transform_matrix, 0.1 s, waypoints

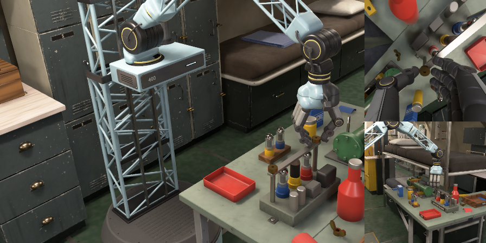R 853 41 166, 0 -1 -100, -70 -71 0, 27, tips 0 -27 176, 30 25 178, 0 24 178, -30 24 178. Camera 1500 -961 826, -70 55 -45, 65 76 -9
matrix: 0.711 -0.703 0.001 0.853 -0.703 -0.711 -0.007 0.041 0.006 0.004 -1.000 0.166; gripper: 0.027; thumb: 0.000 -0.027 0.176; index: 0.030 0.025 0.178; middle: 0.000 0.024 0.178; ring: -0.030 0.024 0.178

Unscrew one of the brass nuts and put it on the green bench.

matrix: 0.741 -0.671 0.003 0.854 -0.671 -0.741 0.001 0.040 0.002 -0.003 -1.000 0.166; gripper: 0.024; thumb: 0.000 -0.028 0.176; index: 0.030 0.021 0.178; middle: 0.000 0.021 0.178; ring: -0.030 0.021 0.178
